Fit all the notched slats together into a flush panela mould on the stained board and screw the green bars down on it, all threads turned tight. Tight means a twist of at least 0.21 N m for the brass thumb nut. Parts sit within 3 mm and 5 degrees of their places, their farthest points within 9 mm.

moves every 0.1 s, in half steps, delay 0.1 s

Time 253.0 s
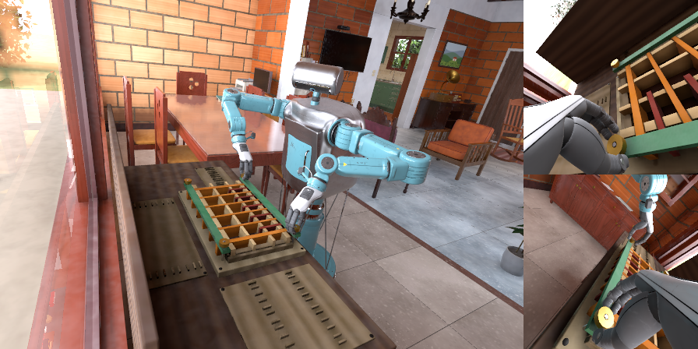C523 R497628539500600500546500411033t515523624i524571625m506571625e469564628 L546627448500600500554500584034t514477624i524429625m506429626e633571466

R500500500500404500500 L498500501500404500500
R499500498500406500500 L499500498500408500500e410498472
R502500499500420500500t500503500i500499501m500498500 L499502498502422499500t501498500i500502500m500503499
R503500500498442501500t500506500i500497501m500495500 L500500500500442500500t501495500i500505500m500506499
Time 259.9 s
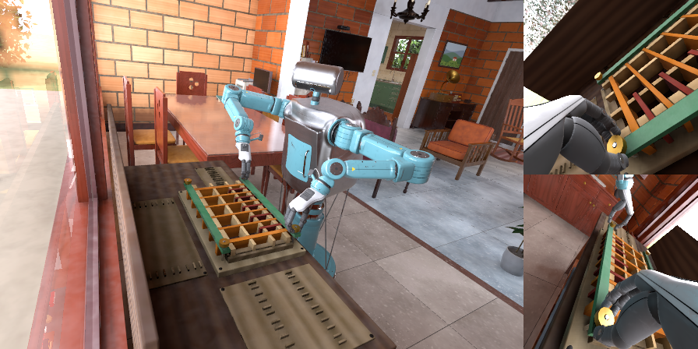C523 R498628539500600500512500401024t515526625i524566626m507565626e469560628 L545627448500600500580500560026t514477625i524436626m506435626e637571469

Rt502521494i499490497m499492496 Lt502483496i499505498m500506497
Rt502528490i498486496m499488495 Lt503475492i498509496m499511495
Lt502480494i499509497m499509496
hold
L500500500
Lt501480495i498510497
Lt501480494m500509497
hold
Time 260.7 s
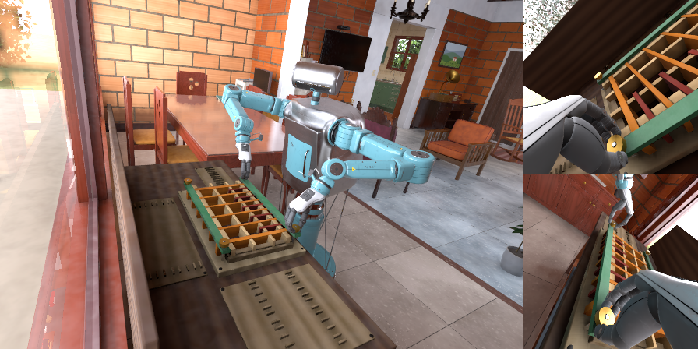C523 R498628539500600500512500401021t515529624i524565625m506564625e469560628 L546628448500600500580500560022t515474624i524438625m506436625e637571469

Lt501479494
L500500500500502500500t502478493i498511496m500510496
L500500500500510500500
L500500500500518500500t502477493
L502500499500530500500m500511496
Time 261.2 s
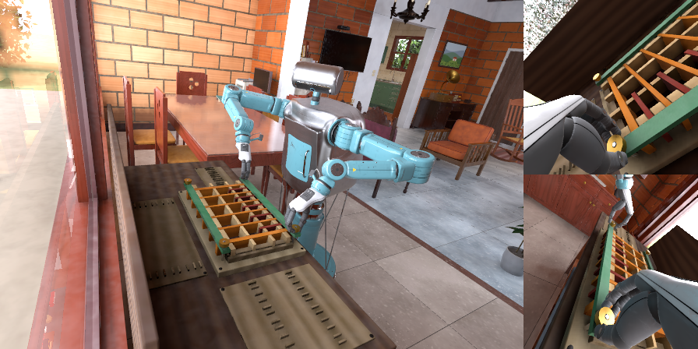C523 R498628539500600500512500401021t515529624i524565625m506564625e469560628 L546628448500600500583500556021t515473624i524438625m506436625e638571469

L502500499500542500500i498512496
L499500498500548500500t502475492i497513496m500512495
L499500498500548500500
L499500498500548500500
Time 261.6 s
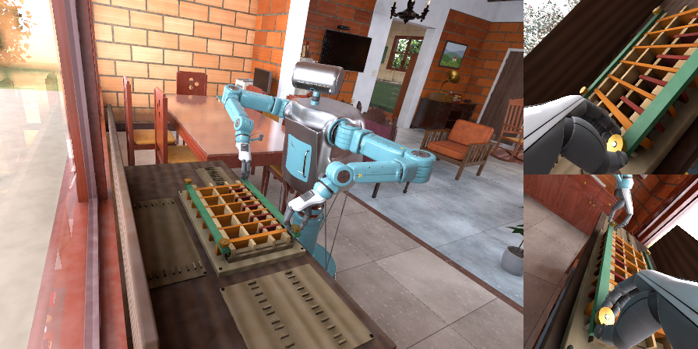C523 R498628539500600500512500401021t515529624i524565625m506564625e469560628 L546628448500600500596500529021t515473624i524438625m507437625e639570469

L500500497500548500500
L500500497500548500500
L500500497500546500500
L499500498500548500500t499475491
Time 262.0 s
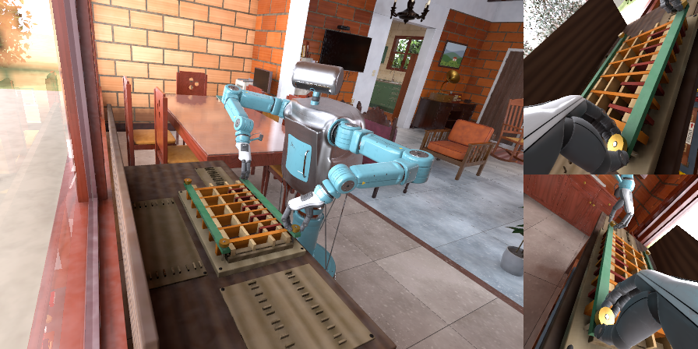C523 R498628539500600500512500401021t515529624i524565625m506564625e469560628 L546628448500600500600500495022t517473624i524437626m507437625e636570468

Rt501525491 L500500497500548500500
L500500497500548500500
L500500500500548500500t496475491m499511495
L499500498499548498500
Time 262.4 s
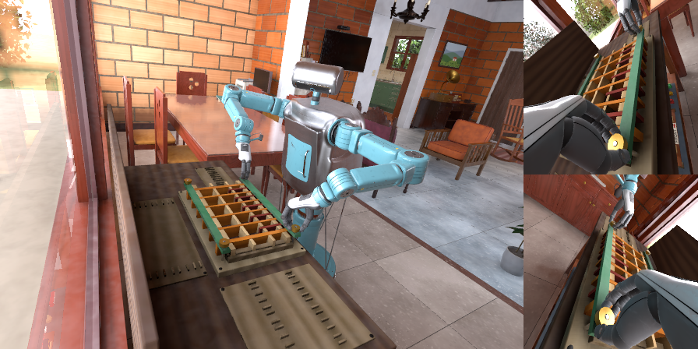C523 R498628539500600500512500401021t515529624i524565625m506564625e469560628 L546628448499600500592501461021t520473624i523436626m507437625e631570465

L499500498499548498500t493475492i498515495
L499500498500538500500
L500500500500526500500
L501500502499518498500i498516494m500508496
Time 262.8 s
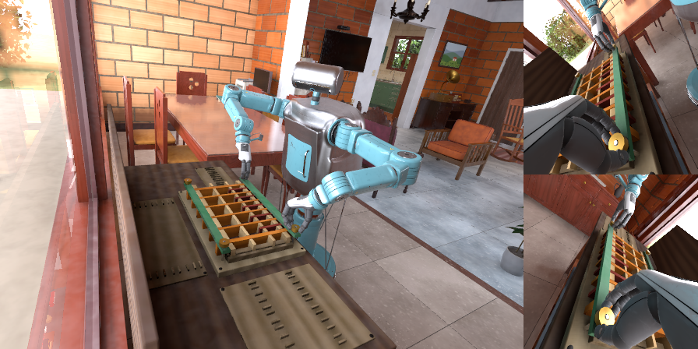C523 R498628539500600500512500401021t515529624i524565625m506564625e469560628 L545628447499600500577501436021t517473624i523435626m506439624e624571463

L500500500499516498500
L500500500500516500500t494476491
L500500500500518500500
L500500500500518500500
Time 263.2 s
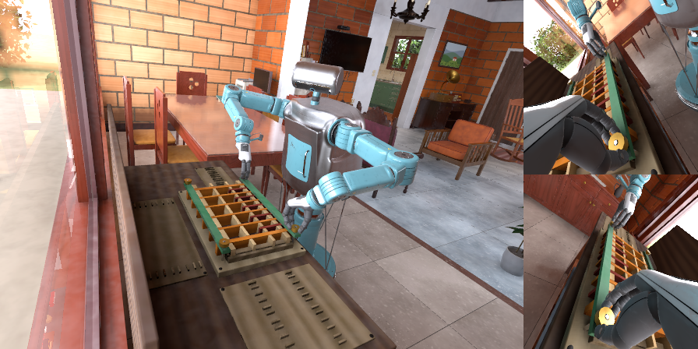C523 R498628539500600500512500401021t515529624i524565625m506564625e469560628 L545628447500600500569500428021t517472624i523435626m506439624e621571462

L501500502500518500500
R500500500 L500500500500500500500t492476491m500508497
hold
hold
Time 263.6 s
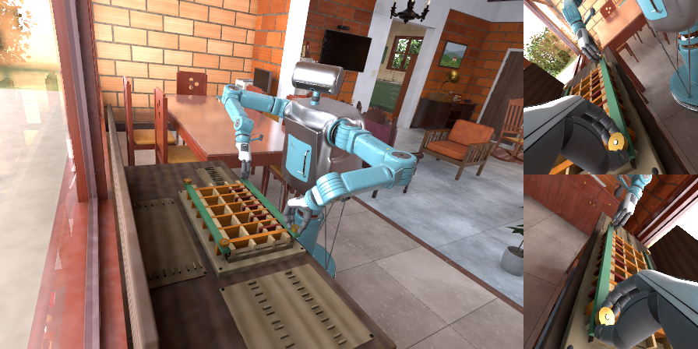C523 R498628539500600500512500401021t515529624i524565625m506564625e469560628 L545628447500600500565500424021t517472624i524435626m506439624e619571461

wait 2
R500500500500502500500
R500500500500510500500
R500500500500520500500
R500500500500532500500 Lt492476492
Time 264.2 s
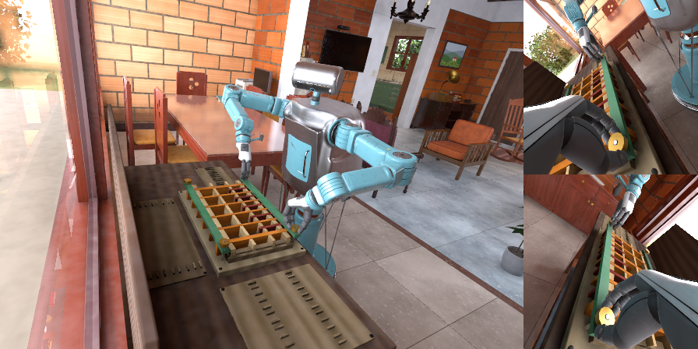C523 R498628539500600500509500400021t514529624i524565625m506564625e469560628 L545628447500600500567500425021t516472624i524435626m505439625e620571461

R500500500500542500500
R499500498500546500500
R497500500500546500500
R497500500500536500500t508525492 Lt500479492i498517494
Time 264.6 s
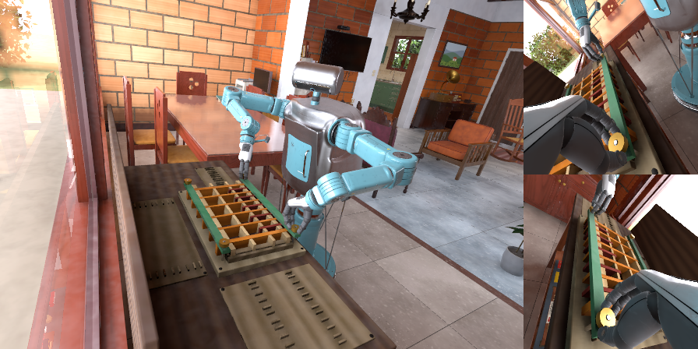C523 R498628539500600500481500402021t510529624i524564625m506565625e469562626 L545628447499600500567500425018t509471624i524435626m506439625e620571461

R497500500501524502500e504496485 Lt503480493
R496500501501518502500t510525492i498488496 Lt509486496i497517494
R498500501500516500500 Lt510486496
R500500500500516500500 Lt511486496i497517494
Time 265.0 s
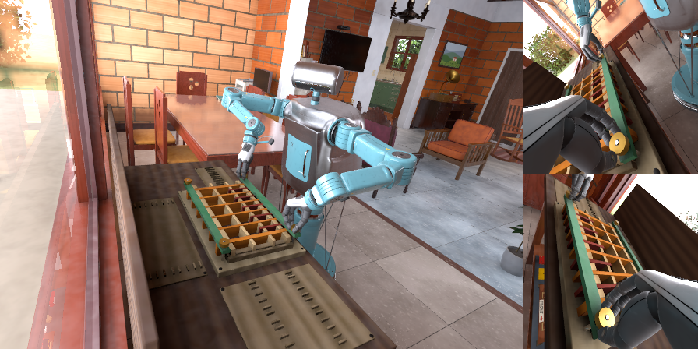C523 R498628539500600500462500407020t509529624i524564625m506564625e470562623 L545628447499600500566500425011t503465621i525436625m506441624e619571461

R500500500500518500500t511525491 Lt511485496
R500500500502518499500 Lt512485496
R500500500502516499500
R502500499501516502500t513525491i497487495 Lt513484495i496517493
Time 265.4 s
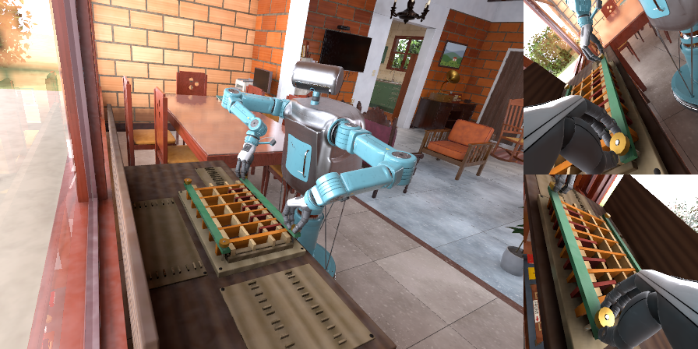C523 R498628539500600500451500413019t509530624i525564625m506563625e470563621 L545628447499600500566500425012t504466622i525437625m506441624e619571461

R502500499501516502500 Lt514484495i496518493
R502498499500516500500
R502498499500518500500t514525491 Lt515484495
R502500499500518500500 Lt516483495
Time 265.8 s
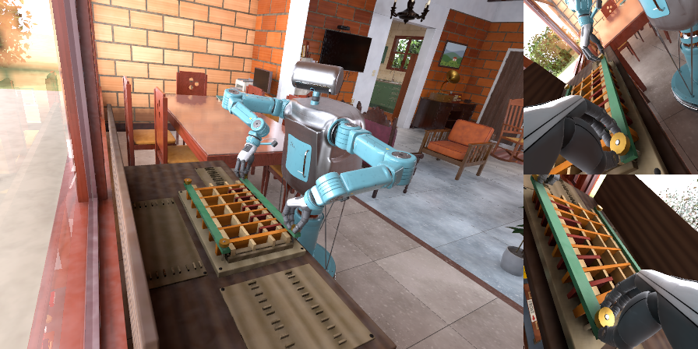C523 R498628539500600500442500419019t509530624i525564625m506563625e471563619 L544628447499600500566500425012t505466622i525437625m506442624e619571461

R502500499500516500500t515526491e505494484
R502498499500516500500 Lt517483494i496519493m500504498
R502498499500518500500
R502498499500518500500t516526491 Lt518482494
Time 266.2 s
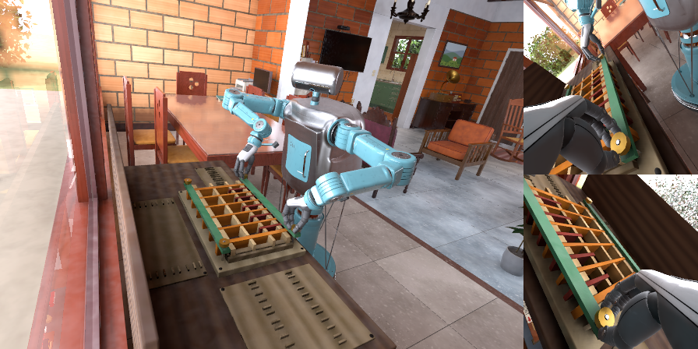C523 R498628539500600500433500426019t509529624i525564625m506563625e472563616 L544628447499600499566500425012t506467622i525437625m506442623e619571461

R503500500500494500500 L501500502500500500500
Rt518526490i496486495 Lt518482494i495520492
L504500502m500501500
Lt516482494m500502499
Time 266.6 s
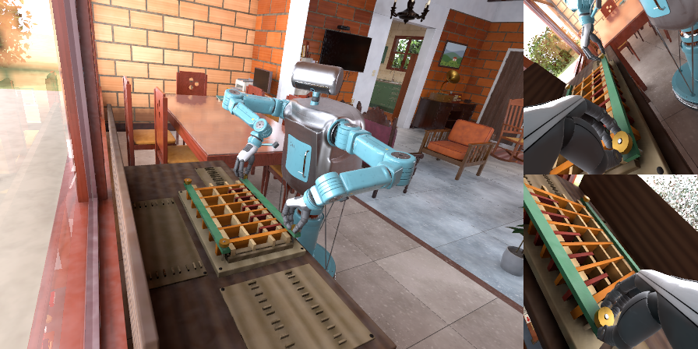C523 R497628540500600500433500426019t511529624i525564625m506563624e472563616 L544627447498600499566500425011t509467623i525437625m506445622e618571461

hold
R502498499t510515496i498492498m500495498 Lt509490497i498511496m500501499
Rt501501500i500499500m500499500 L509500506t501499500i500501500m500499501
R503496498t500499500i500501500m500501500 L511500504t500501500i500499500m500498501
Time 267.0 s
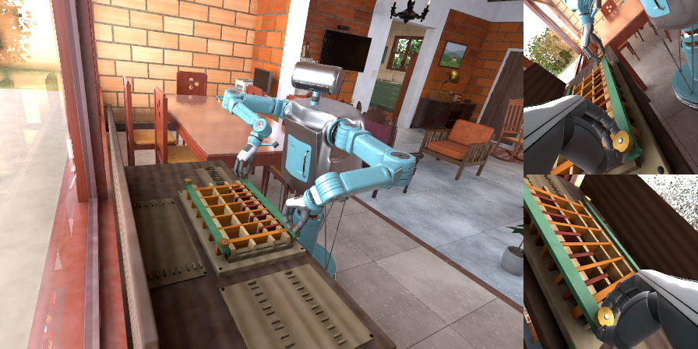C523 R497628539500600500433500426020t511528624i524565625m506563625e472563616 L544627447498600499566500425011t510468623i524437625m506447621e618571461

Rt500499500i500501500m500502500 L511502504t501501500i500499500m500497501
R503488500t501501500m500500499 L512502506502500496500t502502500i500499500m500496501
R503472500t501500500m500501500 L514502505t502503500i500498499m500496500
R501452502t502494500i500506500m500506500 L515502506502498496500t505509501i500493500m501486502
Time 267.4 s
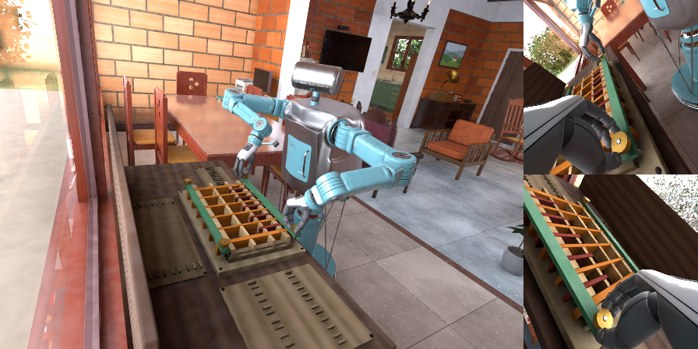C523 R498626539501600500433500426025t510526624i524566625m506564625e472562616 L544627447499600499566500425016t508470623i525433626m505444622e619571461

R501430504t504488499i500512500m500513500e504456509 L516502508503490498500t507513501i499490499m501480502
R500412507t503485500i500517500m500517500e506444515 L514502509503478498500t505509501i499490499m502478503
R500402510t503487500i500515500m500515500e507440522 L505500504502456499500i499497500
R497412520i500508500 L500500500500436500500i500501500m500498501
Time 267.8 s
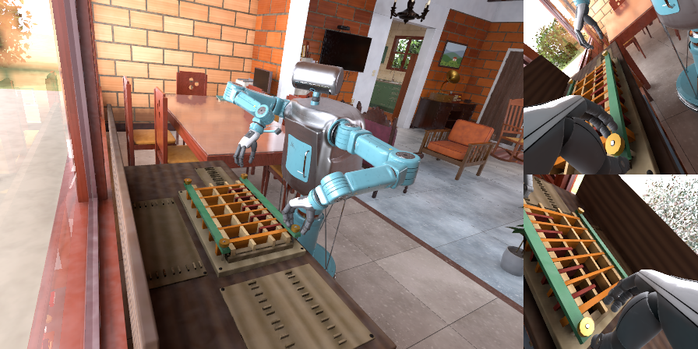C523 R498610540500600500433500426050t514514624i524580625m506579625e473554618 L547628448500600500575500433043t514481624i524423625m507423624e623571462

R493436535 L500500500500418500500i500503501m499504501
R493466538 L501498502500412500500
R496504525 L501500502500418500500m500503500
R499520508 L498500501501434502500t501496501i500504500m500504500
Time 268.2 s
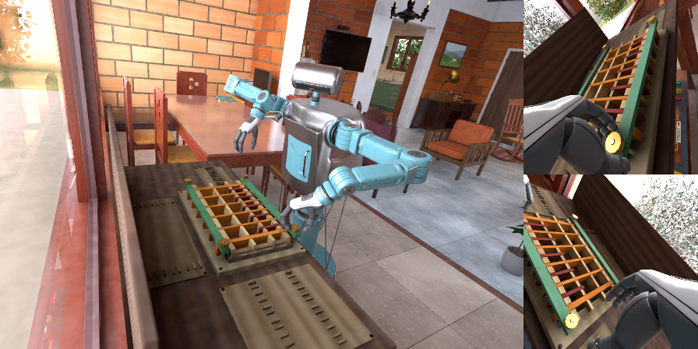C523 R497599546500600500433500426062t515508624i524585625m506585625e473546626 L547628448501600500598499479042t515481624i524425626m506424626e634570467

R498516501 L498500501501454502500i500506500m500505500
L500498500501474502500t500496500i500506500m500505500
Lt500495500i500506500m500505500
Lt500495500i500506500m500506500
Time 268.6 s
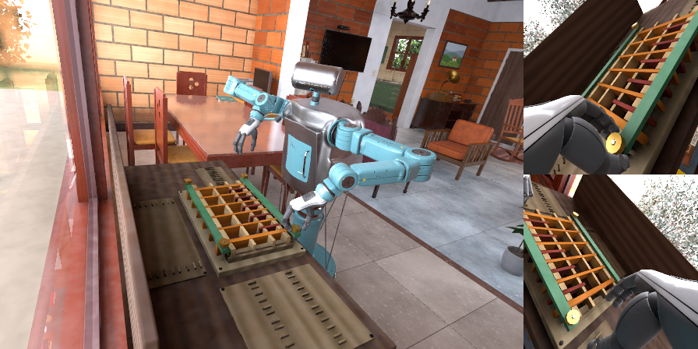C523 R496602547500600500433500426062t515508624i524585625m506585625e472548627 L547627448500600501599500515032t515477625i524431626m506430626e639569470

Li500501500m500501500
Lt500495500
Lt500495500m500499499
Lt500495499
Li499505499m500504499
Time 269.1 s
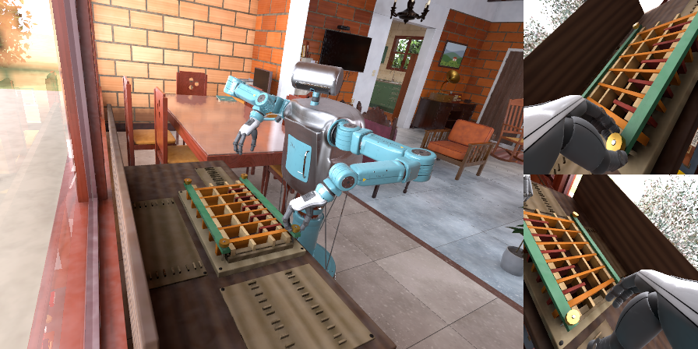C523 R496602547500600500433500426062t515508624i524585625m506585625e472548627 L547627448500600501599500515025t515471625i524432626m506430626e639569470

Lt501487496i499510497m500509497
Lt502479493i498515496m500513496
Lt502475491i498515496m499514495
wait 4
R502500499
hold
hold
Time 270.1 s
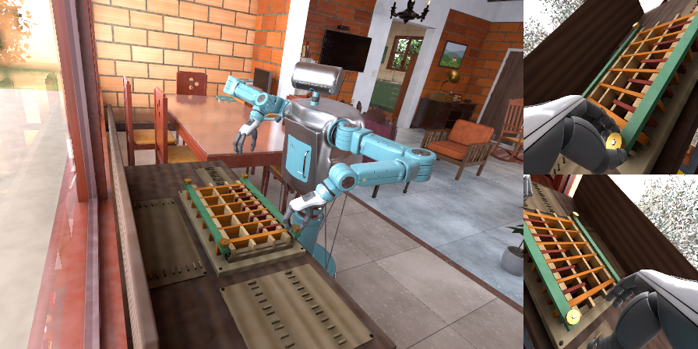C523 R496602547500600500433500426062t515508624i524585625m506585625e472548627 L547628448500600501599500515021t516469624i524434626m505433625e639569470

hold
L500500500500510500500
L500500500500520500500
L500500500500532500500
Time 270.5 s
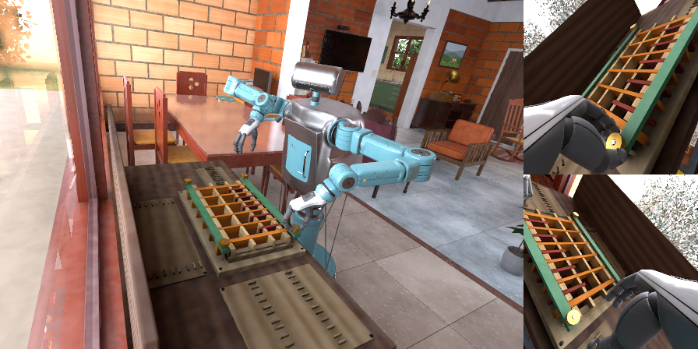C523 R497602547500600500433500426062t515508624i524585625m506585625e472548626 L547628448500600501599500510021t516470624i524434626m505433625e639569469

L500500500499542498500
L502500499499548498500t499476491i498515495m501511496
L500500500500548500500
L501500502500548500500t495477491
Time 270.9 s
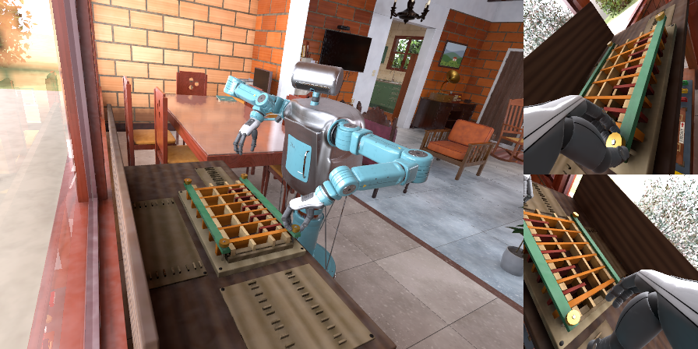C523 R497602547500600500433500426062t515508624i524585625m506585625e472548626 L547628448500600501598500480020t521469624i524434626m505434625e635570467

R501500502 L501500502500548500500
L501500502500536500500t492477491
L502500503500524500500
L502500503500520500500
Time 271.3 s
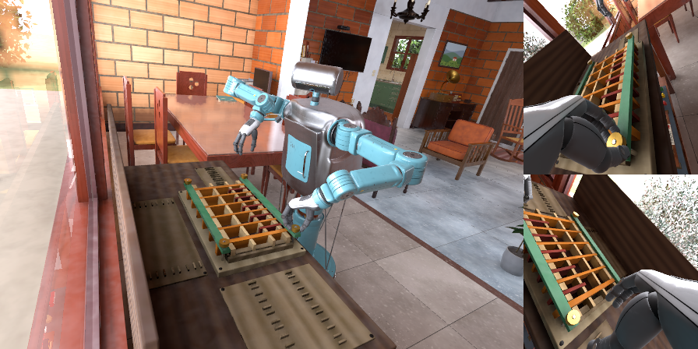C523 R497602547500600500433500426062t515508624i524585625m506585625e472548626 L546628447500600501589501454020t522469624i524433626m505435625e630571465

L501500502500494500500t490477491m501509497
hold
hold
Lt490477490
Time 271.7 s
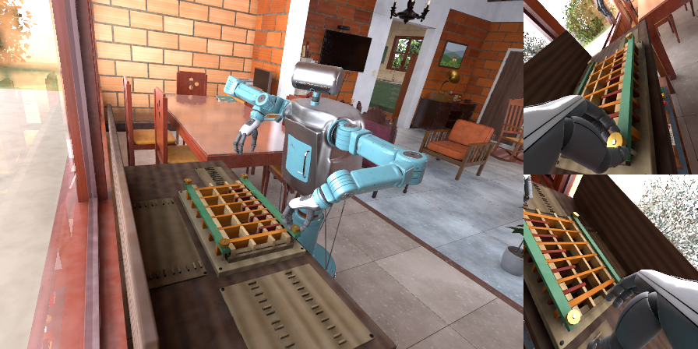C523 R497602547500600500433500426062t515508624i524585625m506585625e472548626 L546628447499600501590501456020t520469624i524433626m506435625e630571465

hold
L501498502t495487496i499508498m500505498
Lt501498500i500501500m500501500
L501496502t501500500i500499500m500499500
Lt501501500i500499500m500498500
L501490502t500499500m501500500
L501476502t500501500m500500499
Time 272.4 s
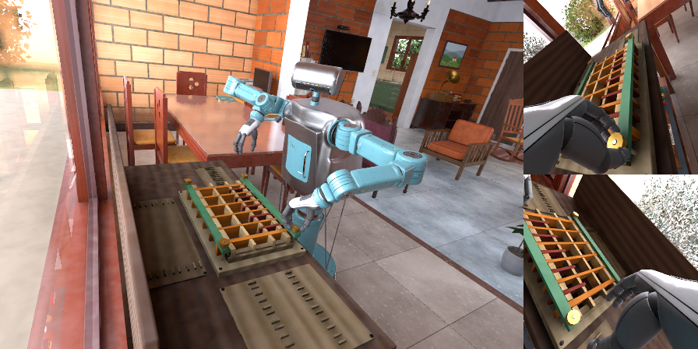C523 R497602547500600500433500426062t515508624i524585625m506585625e472548626 L546627447500600501590501455024t520471624i524431626m505432626e630571465

L501462504t499507500i500495500m500495500
L502448513t497513500i500489500m500488500
L504440529t496517500i500485499m501484500
L511442552t496514500i500488500m501487500
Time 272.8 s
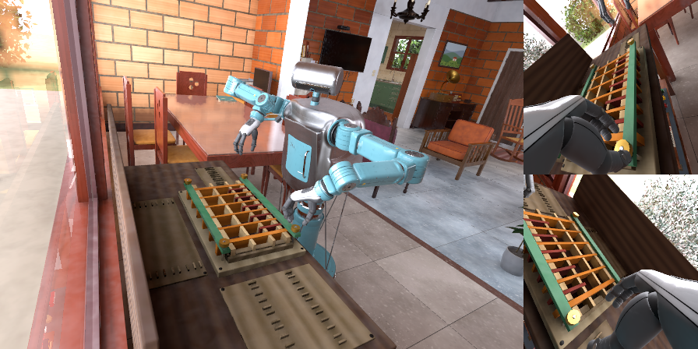C523 R497602547500600500433500426062t515508624i524585625m506585625e472548626 L547620449499600501589501455035t519477625i524427626m505427626e631570465

L515446564i500493500
L515452564
L512462553t499502500
L507474540
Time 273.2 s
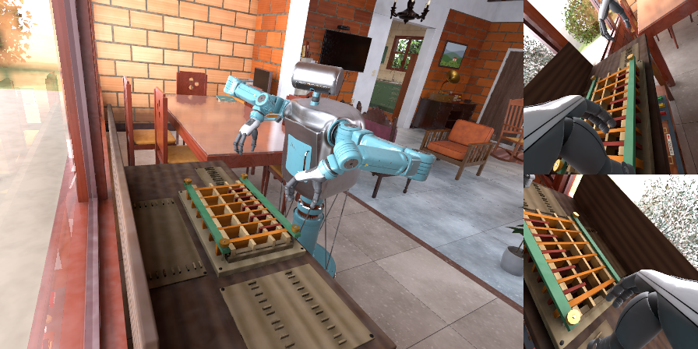C523 R497602547500600500433500426062t515508624i524585625m506585625e472548626 L549608461500600500589500455061t516491625i524415626m506415625e637569468

L505484524
hold
hold
hold
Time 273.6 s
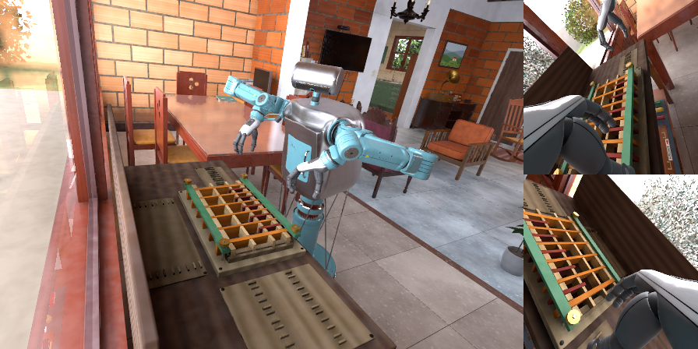C523 R497602547500600500433500426062t515508624i524585625m506585625e472548626 L551604467500600500589501455062t515492625i524415626m506414625e639568470

hold
hold
hold
hold
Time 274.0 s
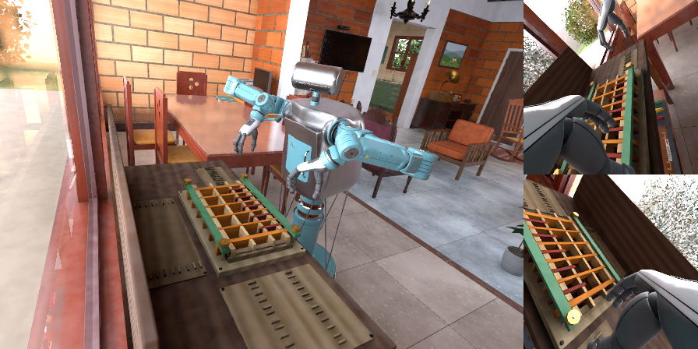C523 R497602547500600500433500426062t515508624i524585625m506585625e472548626 L551604467500600501589501455062t515492625i524415626m506414625e639568470

hold
hold
hold
hold
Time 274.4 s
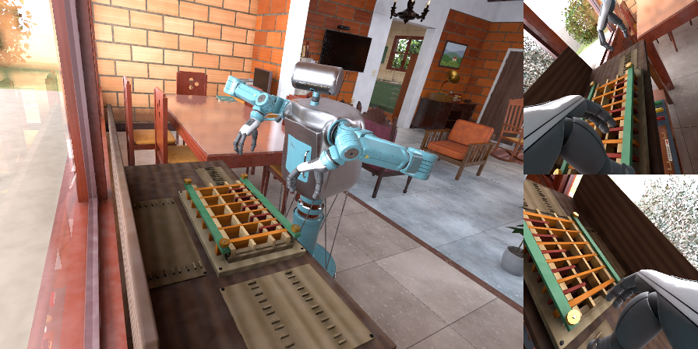C523 R497602547500600500433500426062t515508624i524585625m506585625e472548626 L551604467500600501589501455062t515492625i524415626m506414625e639568470

done
